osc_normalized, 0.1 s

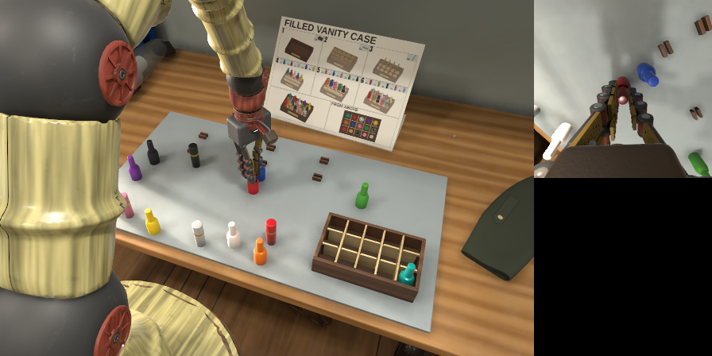R 613 128 81, 0 0 -100, 91 -41 1, 14. Base. Camera -22 -247 820, 61 32 -72, 45 -89 -1

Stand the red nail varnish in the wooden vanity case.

[-0.005, -0.001, 0.063, 0.000, 0.000, 0.000, 1.00, 0.000, 0.000, 0.000]
